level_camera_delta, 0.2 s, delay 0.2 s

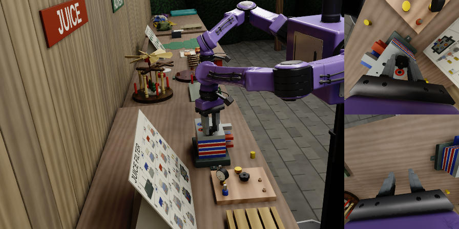R 121 516 1458, -1 100 0, 1 0 -100, 38. L 95 555 1117, 0 100 0, -86 0 -51, 34. Base. Camera 1548, -3 40 92, 100 8 0

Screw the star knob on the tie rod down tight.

R500500500500500500500 L501500500500613500466 B500500500
